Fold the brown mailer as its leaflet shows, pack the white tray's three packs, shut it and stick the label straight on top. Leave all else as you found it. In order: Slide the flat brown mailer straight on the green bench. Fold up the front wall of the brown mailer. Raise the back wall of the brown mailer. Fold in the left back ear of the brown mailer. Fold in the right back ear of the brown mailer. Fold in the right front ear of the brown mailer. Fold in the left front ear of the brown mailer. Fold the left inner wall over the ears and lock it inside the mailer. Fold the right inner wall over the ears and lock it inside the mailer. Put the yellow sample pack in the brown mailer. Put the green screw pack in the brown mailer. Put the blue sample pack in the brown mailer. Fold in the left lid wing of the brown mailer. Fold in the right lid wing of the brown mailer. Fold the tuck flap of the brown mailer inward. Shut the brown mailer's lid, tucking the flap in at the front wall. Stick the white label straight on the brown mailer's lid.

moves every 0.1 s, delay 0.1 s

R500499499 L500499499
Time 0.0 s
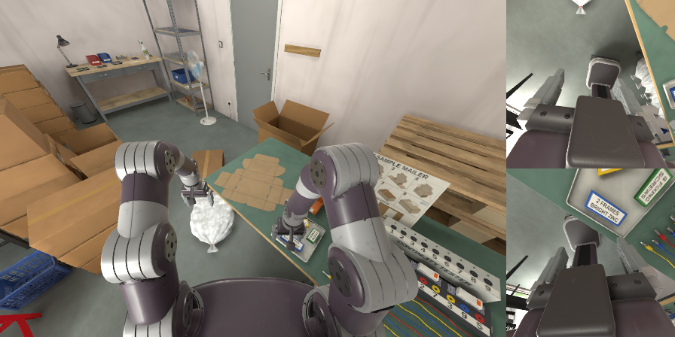C545 R534677329500600500600500498094e538554306 L440669366500600499600500498094e446560319

B501502498
B502508493
B504517486
B507526478
B510534471
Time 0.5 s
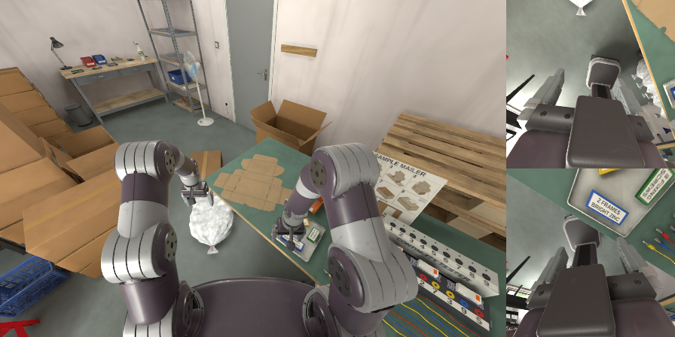C545 R533677329499600500600501498094e537554307 L439668366500600499600500498094e444560318

B512541465
B514547459
B516553453
B518558449
B519563445
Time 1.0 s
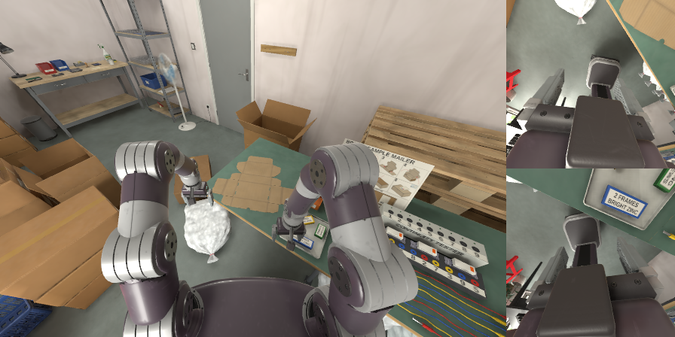C545 R533676329500600500600500498094e540554307 L440669366500600499600500498094e447560317

B520566443
B521568441
B522569440
B522568440
B522567441
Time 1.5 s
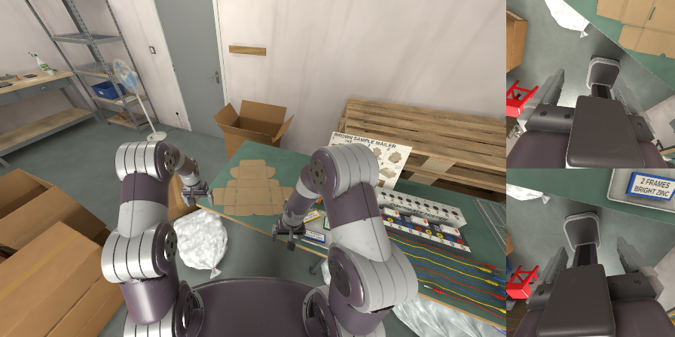C545 R534676329500600500600500498094e541554307 L440669366500600499600500498094e448560317

B521566442
R502500499 B519563444
B518559449
B516553454
B514548459
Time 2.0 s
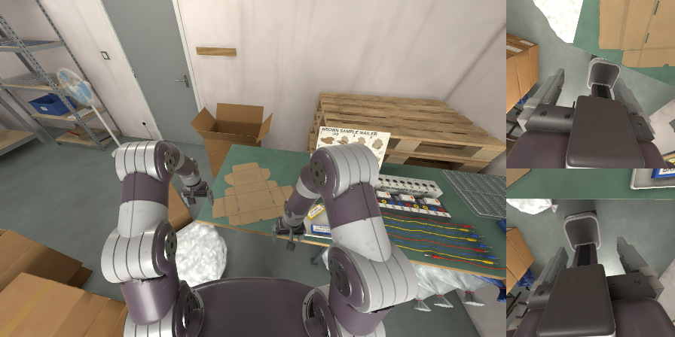C545 R534676329500600500600500498094e541554306 L440669366500600499600500498094e448560317

B512541464
B510533471
B507525477
B505518485
B502509492
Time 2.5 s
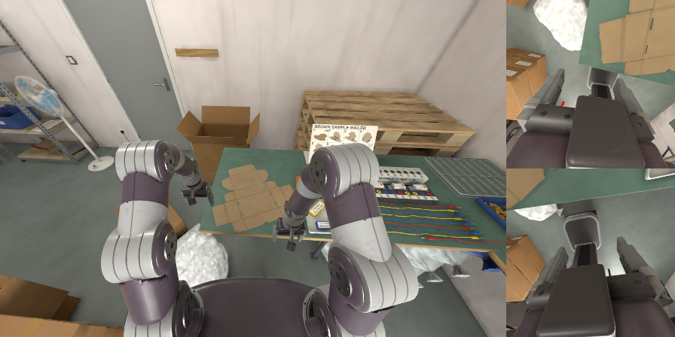C545 R534677328500600500600500498094e540554306 L441669366500600499600500498094e447560318

hold
hold
hold
hold
hold
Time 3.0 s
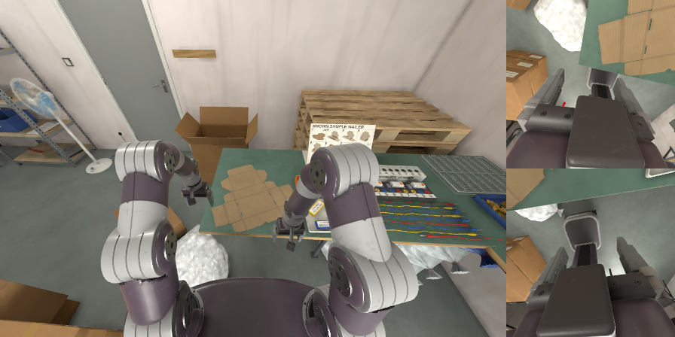C545 R534677329500600500600500498094e538554306 L440668366500600499600500498094e445560319

hold
hold
hold
R501504521502484500462 L511507504501511498460
R501508544503468501500 L521516510503522496460
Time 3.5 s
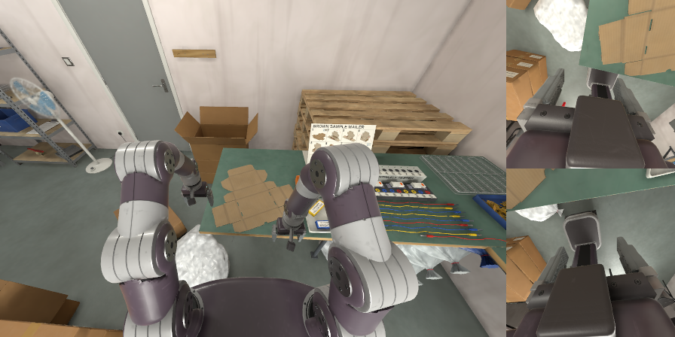C545 R534677329500600500600500498094e538554306 L440669366500600499600500498094e446560319

R501510556504462501500 L525520514504527495462
R501510557505462500500 L524519514504528495500
R500510555506461499500 L524519513505528495500
R500509553506461499500 L525519511505527495500
R501508553506461498500 L525518511506527495500
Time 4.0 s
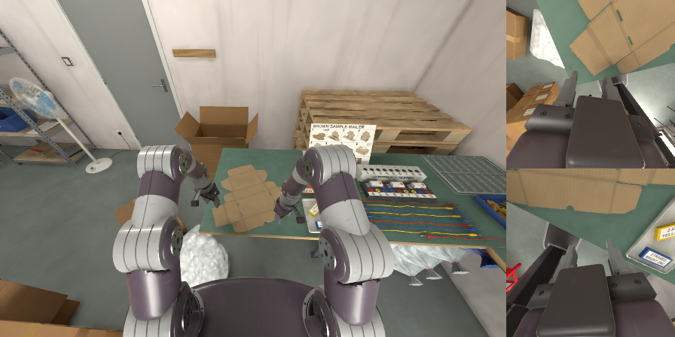C545 R534682355498600506581498558056e540564318 L452679372509600503588493454048e449567325

R501509555506461498500 L525518512507527496500
R501510556506461497500 L525519513508527496500
R501509556507462497500 L524520513508527496500
R500509555507462496500 L521521511507524497500
R500510553507462496500 L518522509506520497500
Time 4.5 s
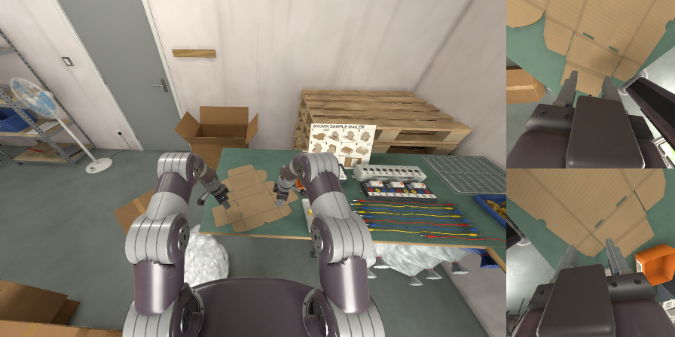C545 R535687387495599513517488598056e541578331 L466690379520598507551496414048e453577331

R501514550507465496500 L513523506505514498500
R501520543507470496500 L508524503504509499500
R500530527505481497500 L504524501
R500535511503491499500 L501523500501501499500
R500527502 L500518499
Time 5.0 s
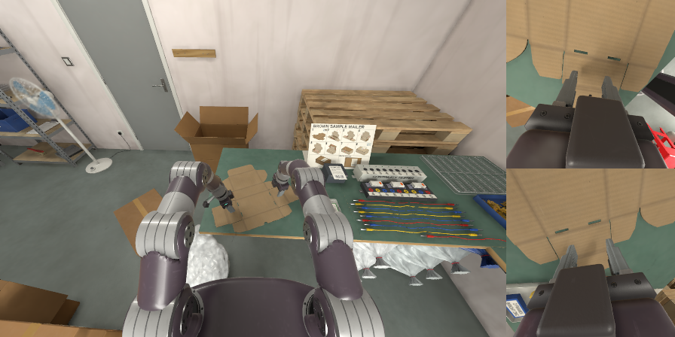C545 R535699408493598518467481592056e542601340 L471703381524597508534500406048e455589335

R500516499 L500512499
R499510499 L500510499
R500509499 L500509498
R500505499 L500505499
hold
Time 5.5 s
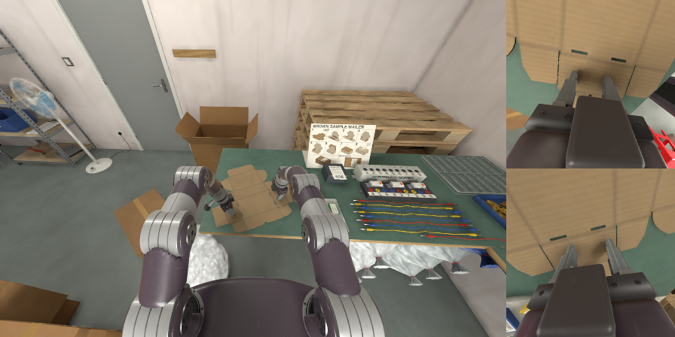C545 R535707409493598519466479592056e543610342 L471709382524597509535500406048e455596338

hold
R498504486500503500500 L495504492500503500500
R495504472501506500500 L490504484500506500500
R493504461500507500500 L487505479500507501500
R492505458499508500500 L486505478500508501500
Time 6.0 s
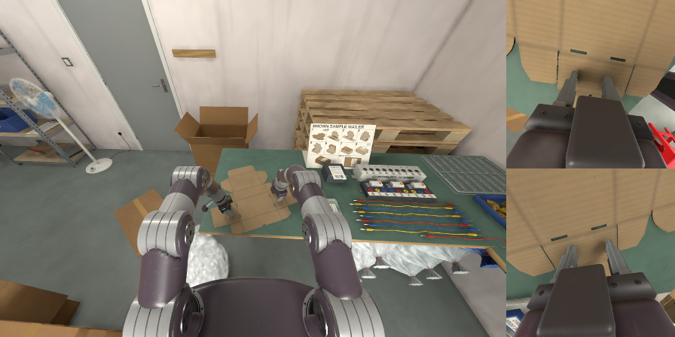C545 R533706403494598521471478593055e541605340 L468709379525597508530500405048e453595337

R492504459499509500500 L487505480500509500500
R493505460499509501500 L488505482500509500500
R494504462499510501500 L489505485500510500500
R494504463499510500500 L490505488500510501500
R495505466499510500500 L491505492500510501500
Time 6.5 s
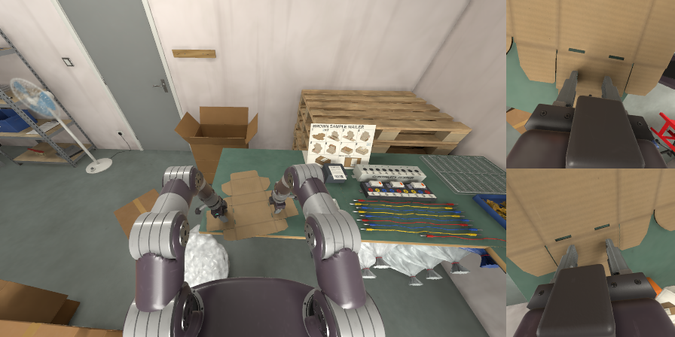C545 R530706385497598522487478597055e537593335 L463709372526597503514500401048e449593335

R495505470499510500500 L493505495500510500500
R496505475498509500500 L495505499501509500500
R497505479498508500500 L497505502501508500500
R499505484499507500500 L499505504501507501500
R500503488499506500500 L500503505501506500500
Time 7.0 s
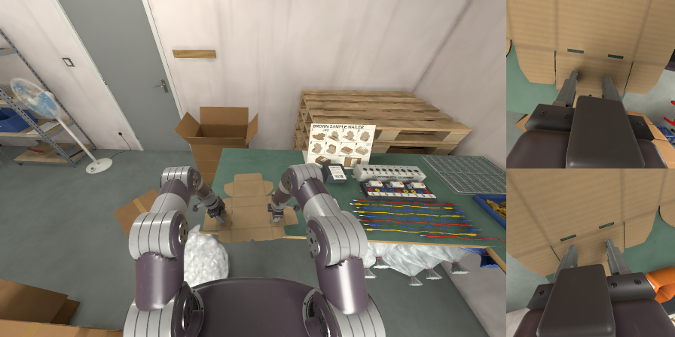C545 R529706375500598522501478598055e535589332 L460709371526597499500499400048e447594336

R500494492 L500494504501504500500
R497485492 L504484503501502499500
R484483480498500500500 L525482504501499494500
R471490461496499500500 L548486504500498488500
R464495452495498500500 L559489506500498485500
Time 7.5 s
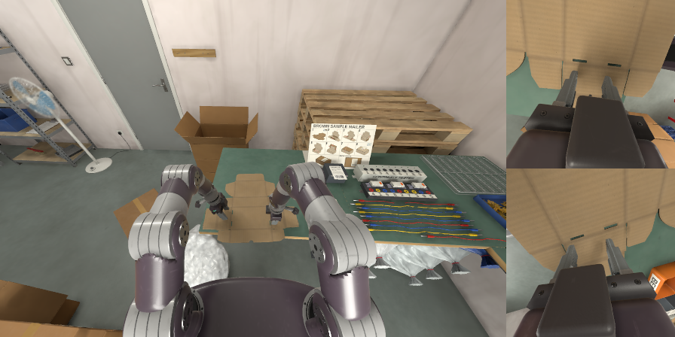C545 R527702368501598520506480598056e533583326 L465705373529596499495500400048e449591334

R464498452494498500500 L559491507500498484500
R465501455494498501500 L556495509500499486500
R469504460494498501500 L550498509500499488500
R481503474 L531499505
R493502488 L512499501
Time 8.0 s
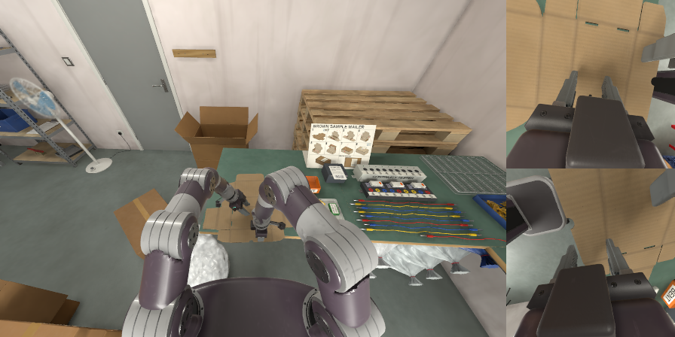C545 R507702344501599510502490599056e519580317 L495702377552586499498500400048e459596336

hold
hold
hold
hold
R500499498
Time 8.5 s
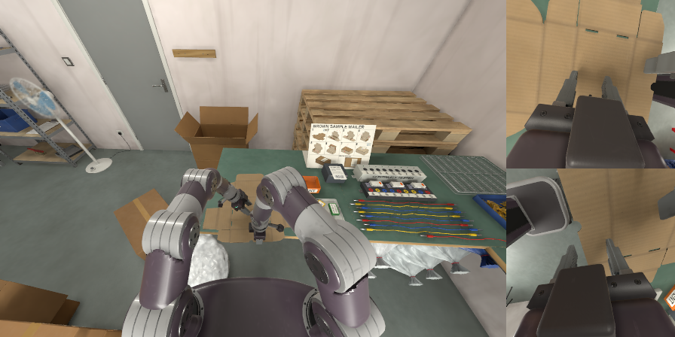C545 R506702343500600509502491600056e518580317 L497702377552585499498500400048e461597336

L500499498
hold
hold
hold
R502508500503498500500 L499510500500498499500
R502516501506496500500 L498520500500497499500
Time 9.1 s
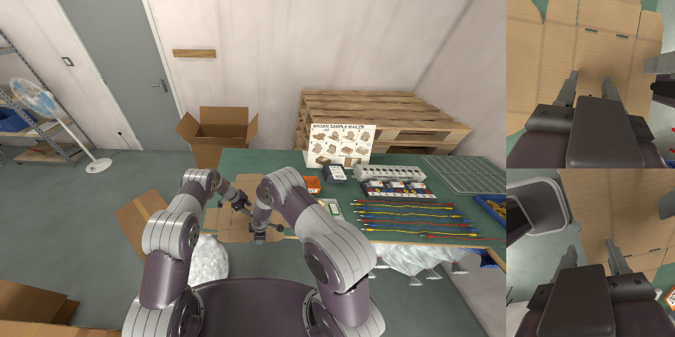C545 R506702343500600509502491600056e518580317 L496702377552585499498500400048e460597336

R502518501505497500500 L499521499
R501514502 L500515499
R501507505501500500500 L500508499500499500500
R500501509
R500496509
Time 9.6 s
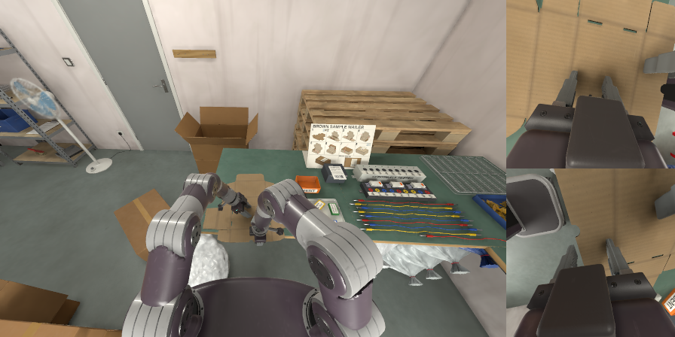C545 R507709345500599515498485599056e519588315 L496709378554584500501500400048e460604338

R500491506
R499487506499500500500 L501507498
R499485507
R499483511499500500500
R498482514498500501500
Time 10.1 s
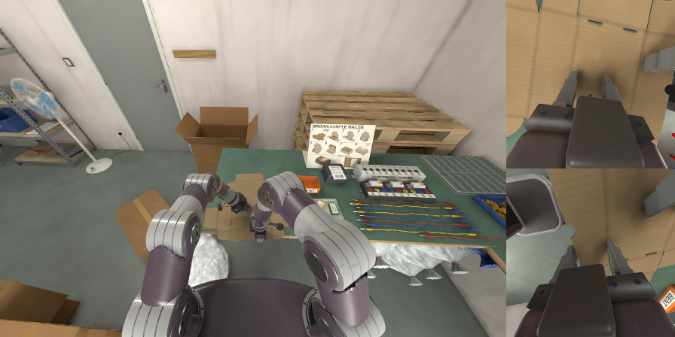C545 R507706348500599513498487599057e518584319 L496708379554584501502500400048e460604338

R498483519498500501500
R498485523
R497486525500501501500
R498490524499501500500
R499499517
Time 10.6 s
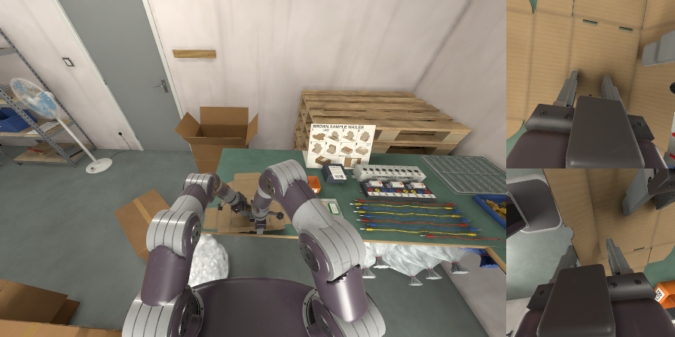C545 R507698356500600508498492600057e520578323 L495708379553585501502500400047e460604338

R500507510
R500507505
hold
hold
R501500495501498501460
